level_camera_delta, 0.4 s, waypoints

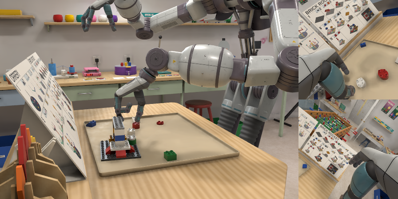R -247 -38 1478, 0 100 0, -90 0 -43, 119, tips 21 -14 152, 30 130 154, 6 130 155. L -79 308 1053, 0 100 1, 100 0 -5, 23, tips 21 -28 153, 22 -89 155, 9 -55 93. Camera 390, 0 22 98, 100 1 0

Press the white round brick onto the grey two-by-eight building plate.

R500500500t500500500i500500500m500500500 L505525520499505501501t500500500i500499500m500500500
